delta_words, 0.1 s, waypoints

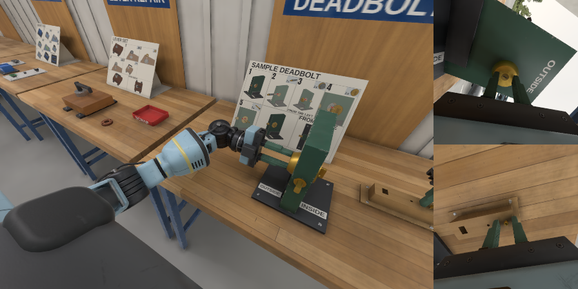R 576 433 257, 0 100 -1, 85 0 -53, 26. L 187 350 347, 85 0 -53, 12 -97 19, 28. Base. Camera 491, 0 65 76, 100 0 0

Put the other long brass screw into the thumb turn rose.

R right 0 close 26 L right 1 tipright 1 B501500500
